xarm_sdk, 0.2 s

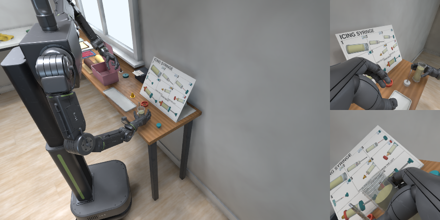R 392 1 942, 17 98 -5, 98 -17 4, 74, tips 13 -4 104, 18 83 105, 3 82 105, -11 83 102, -23 83 88. L 261 301 1110, -13 -70 -71, -98 17 0, 27, tips 13 -19 104, 20 -59 105, 6 -59 105, -8 -34 55, -18 -33 50. Base. Camera 283 -918 1725, 21 74 -64, 96 -27 0
right.set_servo_cartesian([392.3, 0.9, 941.7, 140.5, -86.1, 119.6])
right.set_gripper_position(781)
right.move_thumb(12.7, -4.1, 104.5)
right.move_index(17.5, 82.8, 105.4)
right.move_middle(3.4, 82.3, 105.4)
right.move_ring(-10.8, 82.8, 102.1)
right.move_little(-23.2, 83.1, 88.4)
left.set_servo_cartesian([261.4, 300.8, 1110.1, 179.7, -45.1, -99.8])
left.set_gripper_position(290)
left.move_thumb(12.5, -19.2, 104.4)
left.move_index(19.8, -59.3, 105.1)
left.move_middle(5.7, -59.3, 105.1)
left.move_ring(-8.4, -33.9, 55.2)
left.move_little(-18.2, -32.7, 49.7)
base.move(0.0, 0.0, 0.0)

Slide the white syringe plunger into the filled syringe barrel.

right.set_servo_cartesian([395.4, 16.9, 939.8, 173.1, -85.3, 86.7])
right.set_gripper_position(778)
right.move_thumb(12.8, -4.2, 104.5)
right.move_index(17.4, 82.7, 105.5)
right.move_middle(3.5, 82.5, 105.3)
right.move_ring(-10.7, 82.2, 102.1)
right.move_little(-23.1, 83.4, 88.6)
left.set_servo_cartesian([261.3, 301.0, 1110.1, 179.7, -45.1, -99.8])
left.set_gripper_position(294)
left.move_thumb(12.5, -19.3, 104.4)
left.move_index(19.8, -59.4, 105.1)
left.move_middle(5.7, -59.2, 105.1)
left.move_ring(-8.5, -34.0, 54.5)
left.move_little(-18.0, -32.9, 49.4)
base.move(-0.3, 0.1, 0.0)
